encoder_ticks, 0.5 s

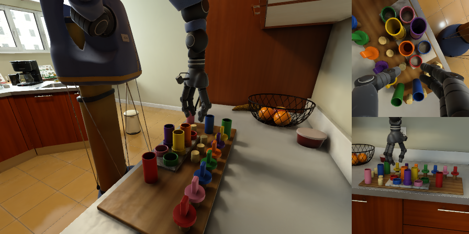R joints -43 129 16 122 -48 7 17, 596 -466 139, 1 -1 -100, -62 78 -1, 46, tips 0 -35 177, 15 34 178, -15 34 178. Torso joints 846. Base. Camera 616 -1074 365, -15 92 -37, 99 15 -2
1564,3516,2228,3437,1498,2123,2236,46,0,-35,177,15,34,178,-15,34,178,846,0,0,2048

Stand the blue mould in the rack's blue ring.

1496,3613,2310,3402,1524,2156,2264,46,0,-35,177,15,33,178,-15,34,178,846,0,0,2048
